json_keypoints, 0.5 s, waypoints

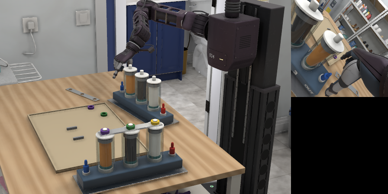R 478 -215 120, 16 -6 -98, 96 24 15, 60, tips 12 -10 103, 13 88 104, 5 37 65, -9 34 56, -18 33 50. Base. Camera 1517 1502 847, -52 -76 -38, -83 56 1
{"arm": {"points": [458.0, -207.7, 238.5, 439.3, -224.5, 114.5, 515.9, -205.6, 126.1], "thumb": [12.4, -9.9, 103.3], "index": [13.2, 88.4, 103.8], "middle": [5.1, 36.5, 64.6], "ring": [-8.5, 33.9, 55.6], "little": [-17.8, 33.2, 50.0]}, "base": [0.0, 0.0, 0.000]}

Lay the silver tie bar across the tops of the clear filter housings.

{"arm": {"points": [473.9, -225.7, 235.8, 462.8, -239.0, 113.5, 519.7, -225.1, 121.1], "thumb": [12.5, 4.6, 96.3], "index": [12.5, 71.4, 93.3], "middle": [4.9, 36.4, 62.3], "ring": [-8.6, 33.6, 55.7], "little": [-17.5, 33.3, 50.1]}, "base": [0.0, 0.1, 0.000]}
